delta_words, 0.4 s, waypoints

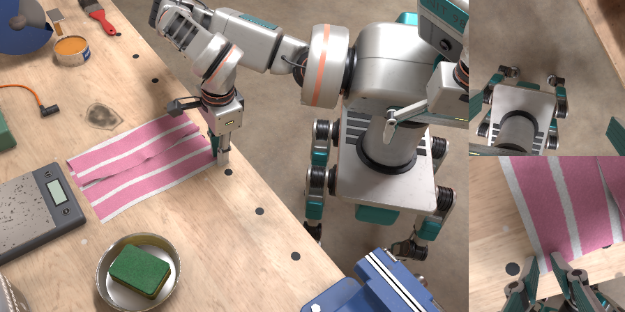R -26 747 598, 0 100 0, -46 0 89, 23. L 367 602 502, 1 100 8, -98 0 20, 144. Camera 765, 1 78 62, 100 -1 0

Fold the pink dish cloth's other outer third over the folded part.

R left 3 down 2 away 5 tipaway 0 close 23 L right 0 tipaway 0
